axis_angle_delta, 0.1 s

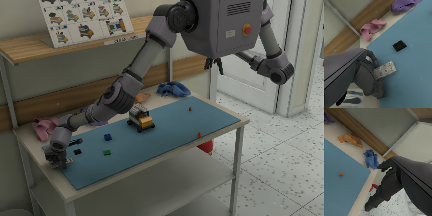R 330 -310 238, 0 0 -100, 100 0 0, 96, tips 15 -12 123, 26 105 124, 5 106 125, -16 106 122, -40 102 103. L 336 613 7, 3 0 -100, -100 2 -3, 26, tips 16 -18 108, 23 -75 109, 5 -43 74, -11 -40 66, -27 -38 59. Base. Camera -996 1033 935, 72 -53 -44, -60 -80 -1

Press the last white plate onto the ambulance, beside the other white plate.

right position: 0.0 0.0 0.0
left position: 0.0 0.0 0.2; rotation: 0.54 -0.84 0.06 0.1; gripper: 1.7; thumb: -0.1 -0.8 0.1; index: -0.1 0.7 0.0; middle: 0.0 0.0 0.0; ring: 0.0 0.0 0.0; little: 0.0 0.0 0.0
base: 0.0 0.0 0.0
